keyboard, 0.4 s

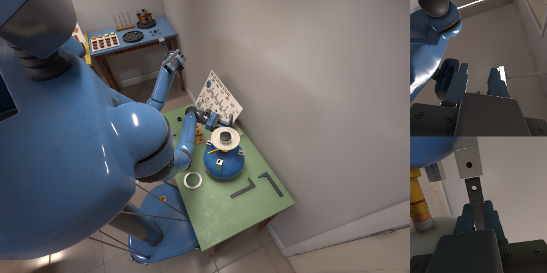R 98 796 634, 91 19 -38, 38 1 92, 20. L -128 407 645, 23 -44 -87, 78 -45 43, 33. Base. Camera 1046, -3 80 59, 100 4 0

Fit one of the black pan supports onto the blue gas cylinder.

R> f5 x10
